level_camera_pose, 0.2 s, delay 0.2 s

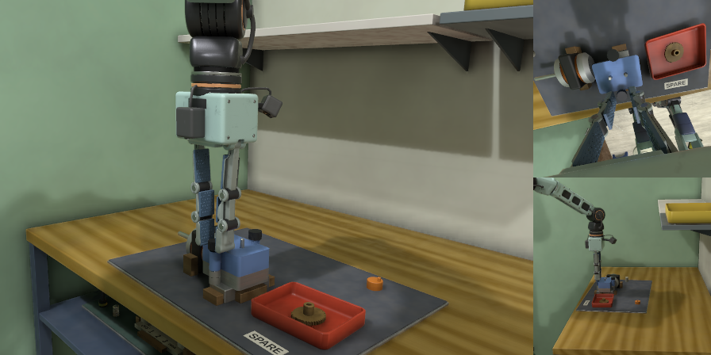R -62 191 598, 0 100 0, 72 0 -69, 27. Base. Camera 288, 1 19 98, 100 -3 0
R484548400500600500572500431027 B500500500

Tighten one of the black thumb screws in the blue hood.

R484548400500600500572500431012
